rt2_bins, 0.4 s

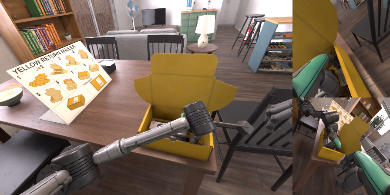R 503 -214 889, 7 21 -97, 41 88 22, 34, tips 15 22 124, 21 71 125, 4 71 125, -13 72 122, -27 74 110. L 541 -19 768, 0 0 -100, -100 0 0, 51, tips 15 -13 125, 24 -78 125, 6 -78 125, -10 -43 56, -22 -42 51. Base. Head 18 22. Camera 208 28 1187, 75 29 -60, 30 -95 -8

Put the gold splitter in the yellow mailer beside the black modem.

0 128 128 128 128 128 128 165 128 128 128 128 128 128 128 128 128 128 128 128 128 128 128 128 128 128 128 128 128 100 128 139 128 128 121 128 128 122 129 128 128 128 128 128 128 128 128 128 128 128
